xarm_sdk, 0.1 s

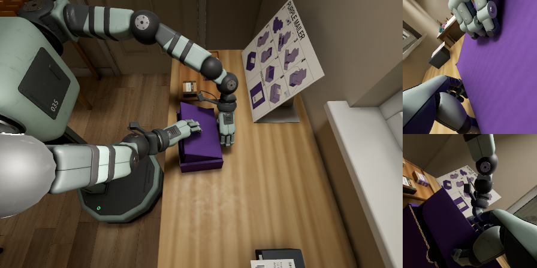R 479 -47 900, 28 29 -91, 80 46 39, 51, tips 14 12 105, 17 78 105, 3 74 105, -11 76 102. L 598 -24 826, -11 -2 -99, -18 98 0, 54, tips 12 -6 105, 18 -73 106, 3 -73 106, -11 -73 102. Base. Camera 526 -364 1476, 0 48 -88, 100 -1 0
right.set_servo_cartesian([479.5, -47.3, 899.8, 156.8, -6.1, 122.3])
right.set_gripper_position(538)
right.move_thumb(14.2, 12.2, 104.5)
right.move_index(17.3, 78.1, 105.2)
right.move_middle(3.3, 73.5, 105.2)
right.move_ring(-10.5, 76.3, 102.4)
left.set_servo_cartesian([598.1, -23.8, 825.6, 179.8, -6.4, -169.4])
left.set_gripper_position(570)
left.move_thumb(12.2, -6.2, 104.6)
left.move_index(17.8, -72.9, 105.6)
left.move_middle(3.3, -72.7, 105.5)
left.move_ring(-10.8, -73.1, 102.0)
base.move(0.0, 0.0, 0.0)

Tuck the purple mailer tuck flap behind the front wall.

right.set_servo_cartesian([473.4, -48.2, 887.6, 156.9, -7.1, 121.4])
right.set_gripper_position(365)
right.move_thumb(13.2, 18.8, 103.9)
right.move_index(17.4, 74.6, 105.6)
right.move_middle(3.3, 72.0, 105.2)
right.move_ring(-10.5, 70.6, 102.4)
left.set_servo_cartesian([598.2, -24.0, 825.4, 179.8, -6.5, -169.4])
left.set_gripper_position(568)
left.move_thumb(13.7, -6.1, 104.6)
left.move_index(17.9, -72.8, 105.6)
left.move_middle(3.3, -72.2, 105.6)
left.move_ring(-10.8, -72.6, 102.0)
base.move(0.1, 0.0, 0.0)
